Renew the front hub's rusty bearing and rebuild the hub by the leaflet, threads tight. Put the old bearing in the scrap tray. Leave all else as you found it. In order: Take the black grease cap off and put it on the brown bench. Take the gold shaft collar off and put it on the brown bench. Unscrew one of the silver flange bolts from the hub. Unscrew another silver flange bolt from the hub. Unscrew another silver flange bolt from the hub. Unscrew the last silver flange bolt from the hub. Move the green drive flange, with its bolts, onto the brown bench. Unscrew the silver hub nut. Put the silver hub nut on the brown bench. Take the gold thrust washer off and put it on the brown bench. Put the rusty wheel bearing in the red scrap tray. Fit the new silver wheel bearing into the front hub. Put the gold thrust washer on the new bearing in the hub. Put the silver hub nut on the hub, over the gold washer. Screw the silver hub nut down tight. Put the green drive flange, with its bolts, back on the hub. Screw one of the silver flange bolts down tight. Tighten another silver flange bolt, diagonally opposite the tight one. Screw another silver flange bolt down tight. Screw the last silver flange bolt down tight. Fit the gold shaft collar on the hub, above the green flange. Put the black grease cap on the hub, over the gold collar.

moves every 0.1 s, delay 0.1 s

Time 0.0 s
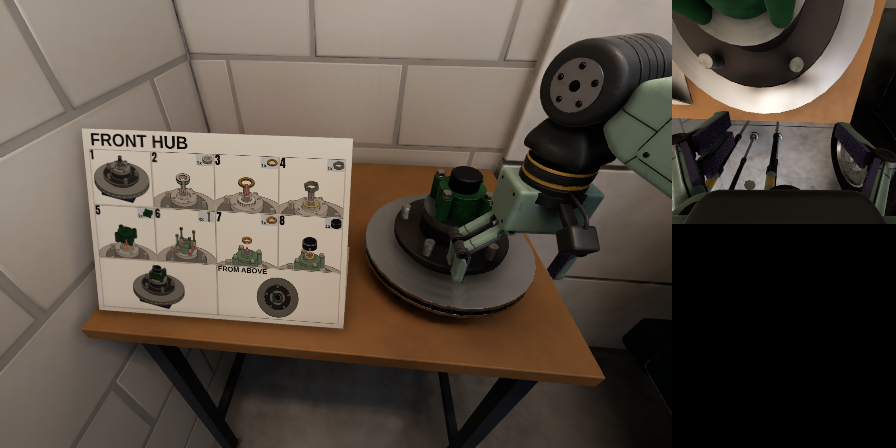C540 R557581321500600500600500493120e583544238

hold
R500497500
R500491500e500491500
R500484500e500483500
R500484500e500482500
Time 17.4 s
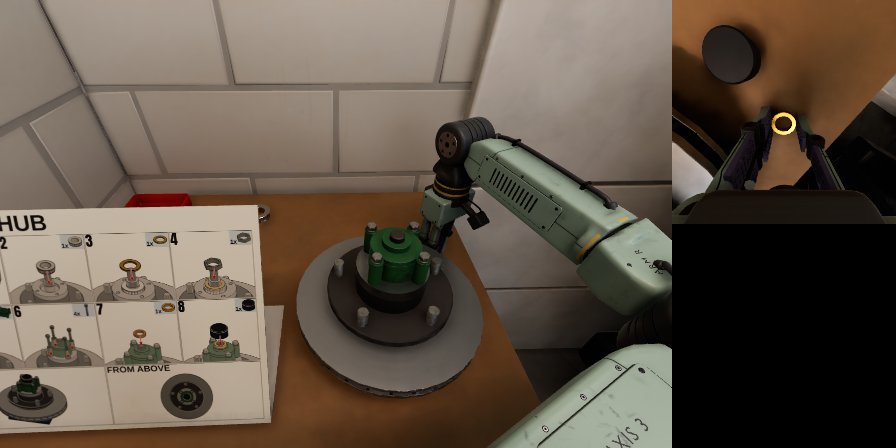C540 R553618370500600500586500552030e582566285

hold
hold
hold
hold
R499487499
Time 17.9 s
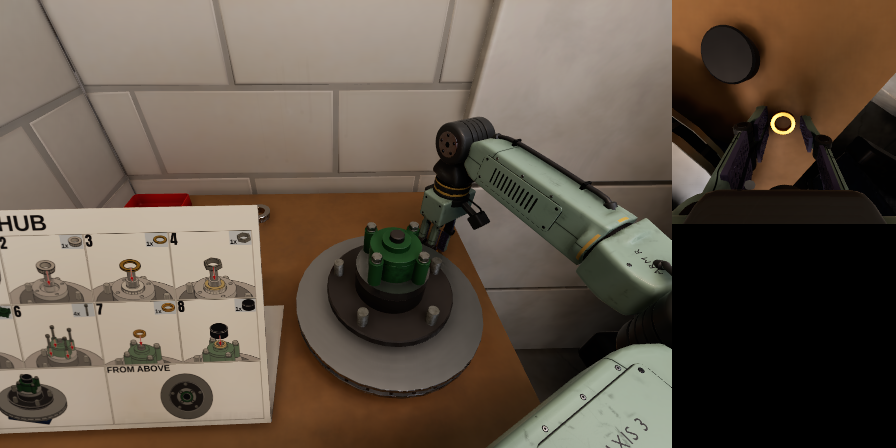C540 R553618371500600500585500552042e582566285

R499472499500500500477
R500456500e494478502
R500450500e492474502
R499447499e491473502
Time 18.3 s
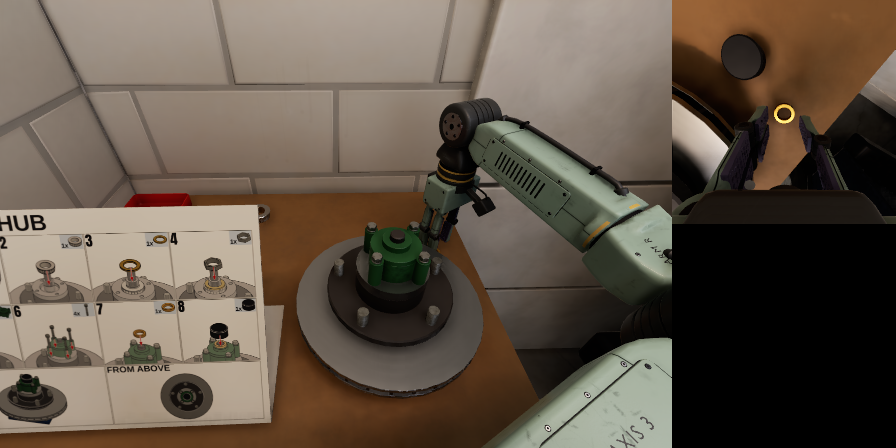C540 R553608370500600500585500552037e581561285

R497447497e491474502
R494448493e491474500
R491449489e491475497
R488451484e492476493
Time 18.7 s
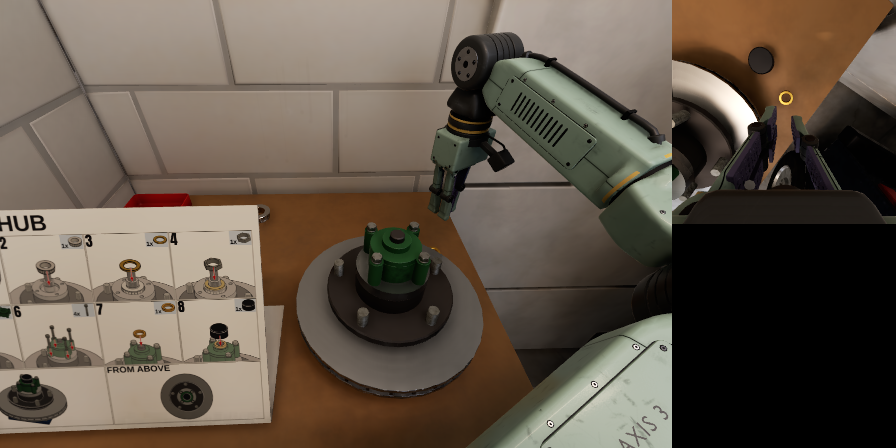C540 R552586369500600500585500552019e577550286

R484454480e492475491
R479460473
R476468469
R473474465
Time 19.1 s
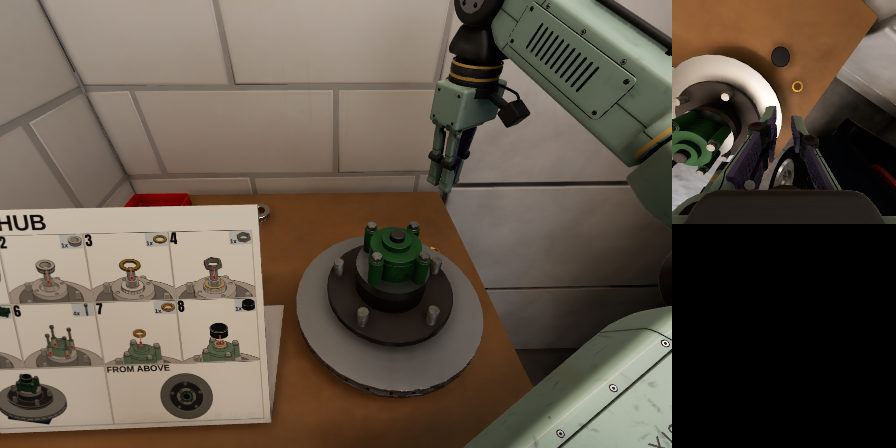C540 R545566360500600500585500552019e574540282

R470480461e500486480
R469487459e501488478
R469492459e504496484
R471498462e505502489
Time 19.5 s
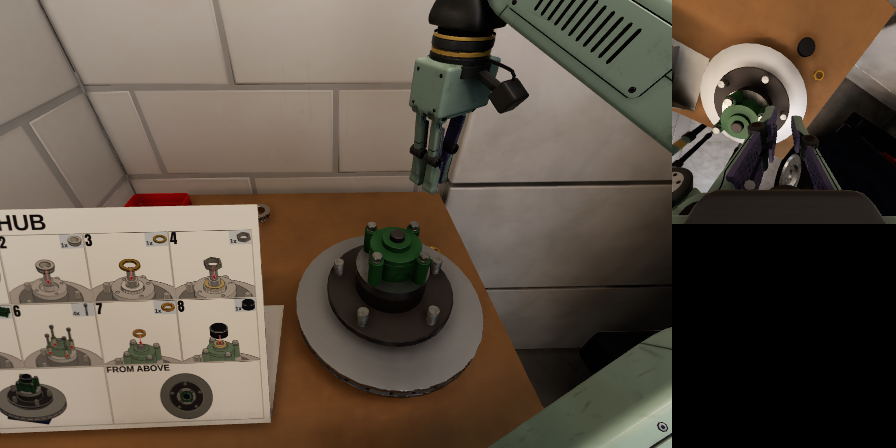C540 R533557344501600501585499552019e574534273

R474504466e506506493
R482511477e505504492
R490516487e505504493
R496513495e503503495
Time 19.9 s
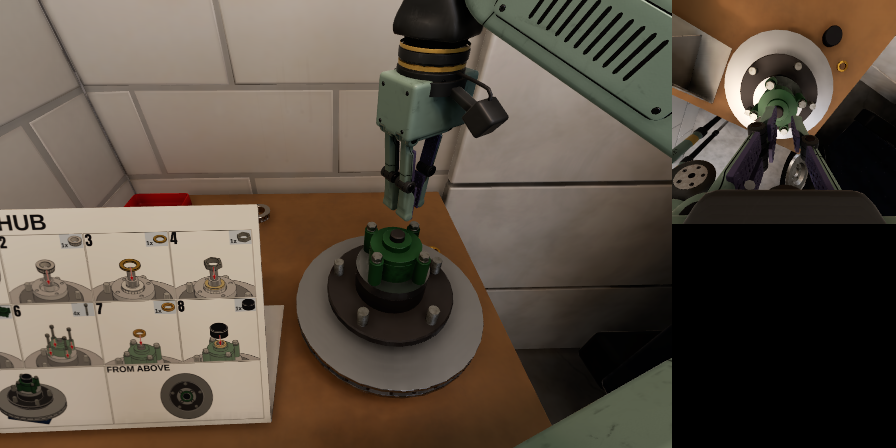C540 R523558331501600501585499552019e576535269

hold
hold
hold
R500501500
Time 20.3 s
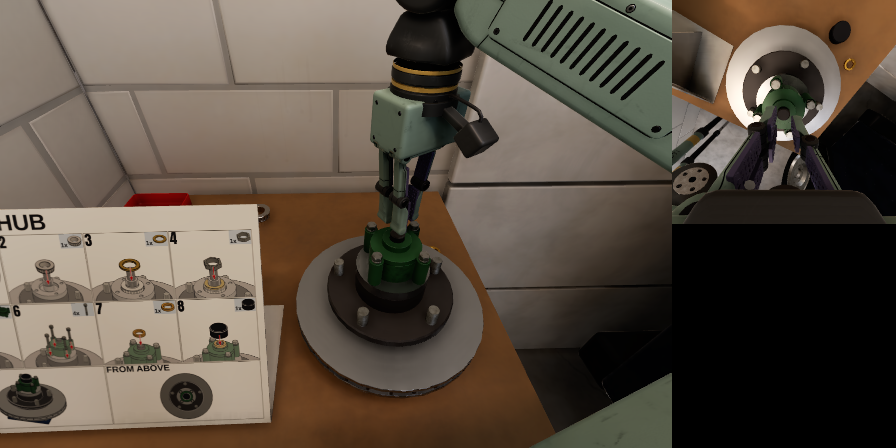C540 R522561330500600500586500552019e577536268

hold
hold
hold
R504502505500505500500
R509504510500510500500e502505504
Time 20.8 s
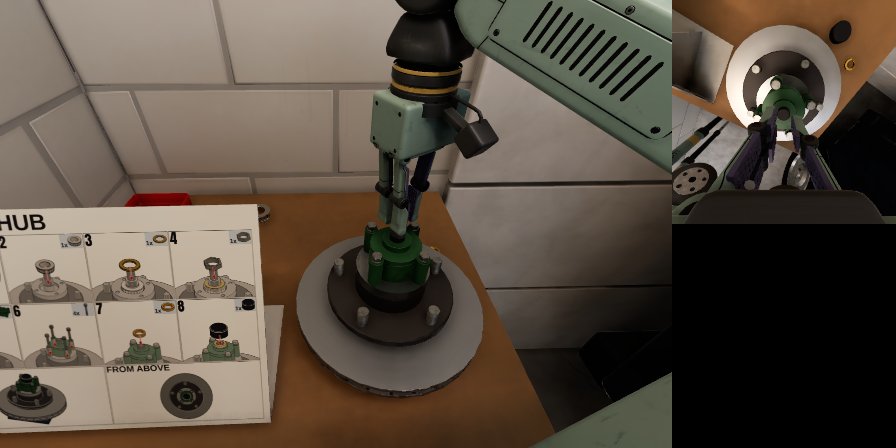C540 R522562330500600500585500552019e577536268

R513506513500513500500
R514506514500514500500
R513506513500514500500
R511505512501515500500
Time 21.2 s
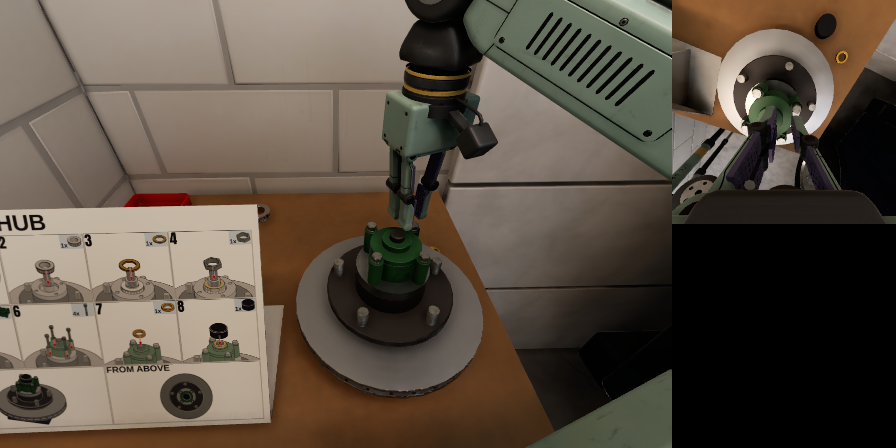C540 R526564334500600500593500537019e577537269

R506503507501527500500e500500500
R502500502500541500500e500501501
R500500500500548500500e501503503
R500500500500549500500e501502501
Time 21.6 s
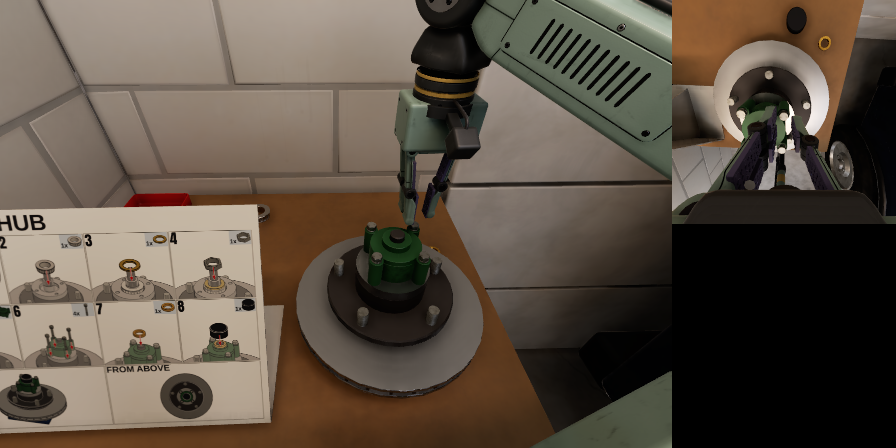C540 R529565338500600500600500498019e577537269

R500500500500550500500e500499499
R500500500500550500500e500501500
R500500500500549500500e500501501
R500500500500550500500e499498499
